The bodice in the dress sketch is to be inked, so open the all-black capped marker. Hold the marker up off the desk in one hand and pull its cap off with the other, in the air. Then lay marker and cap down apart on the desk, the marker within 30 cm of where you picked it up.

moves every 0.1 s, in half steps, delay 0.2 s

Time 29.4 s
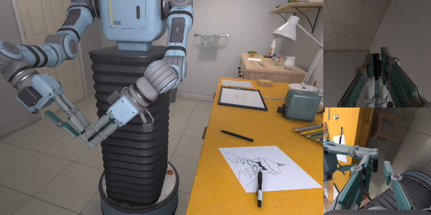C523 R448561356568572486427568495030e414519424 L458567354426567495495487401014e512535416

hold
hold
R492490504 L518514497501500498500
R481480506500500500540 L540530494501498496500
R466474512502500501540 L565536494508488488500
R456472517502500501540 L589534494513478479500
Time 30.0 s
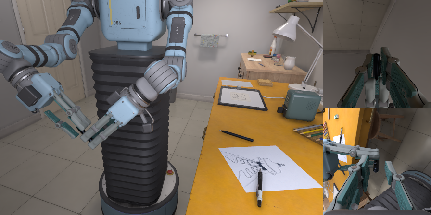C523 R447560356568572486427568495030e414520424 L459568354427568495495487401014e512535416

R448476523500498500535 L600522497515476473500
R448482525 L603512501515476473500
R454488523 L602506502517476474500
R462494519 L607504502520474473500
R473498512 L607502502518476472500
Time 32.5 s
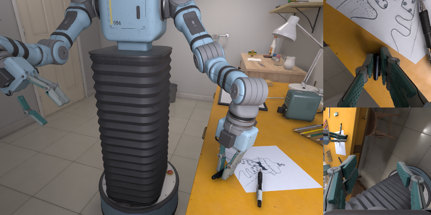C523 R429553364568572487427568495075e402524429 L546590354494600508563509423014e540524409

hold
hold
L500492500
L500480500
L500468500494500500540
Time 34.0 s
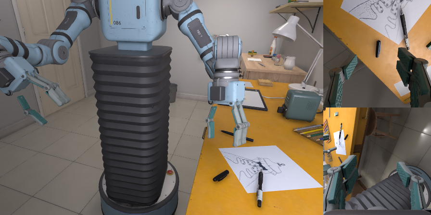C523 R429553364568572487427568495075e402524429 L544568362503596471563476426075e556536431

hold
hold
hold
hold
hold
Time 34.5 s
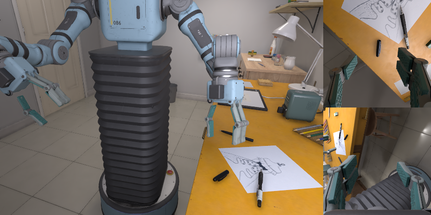C523 R429553364568572487427568495075e402524429 L544568362503596471562475426075e557536432

hold
hold
hold
hold
hold
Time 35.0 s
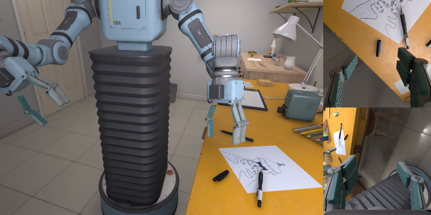C523 R429553364568572487427568495075e402524429 L544568362503596471562476426075e557536432

done
